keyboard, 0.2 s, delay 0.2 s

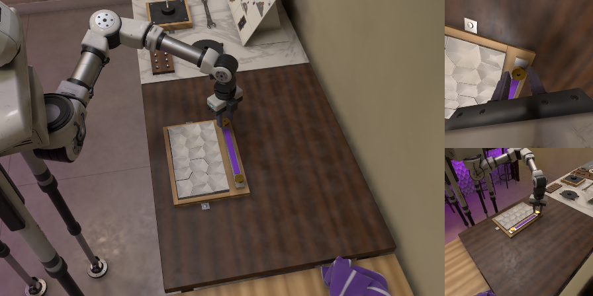R 11 1096 986, 0 100 -1, 76 0 65, 35. Base. Camera 1154, 0 78 62, 100 0 0

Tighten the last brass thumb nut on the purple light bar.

> x33
